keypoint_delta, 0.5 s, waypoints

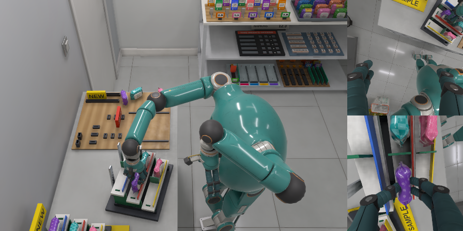R -189 1366 889, 1 100 0, 97 -1 -24, 15, tips 0 -16 145, 12 16 146, -12 17 147. L 101 1021 676, 0 100 0, -25 0 97, 126, tips 0 75 145, 12 -74 147, -12 -74 147. Base. Camera 1543, -1 73 69, 100 1 0

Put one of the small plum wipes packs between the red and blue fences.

R499509499506501500498501503t500502499i500499499m500499500 L499500501501500499501499499 B500500500
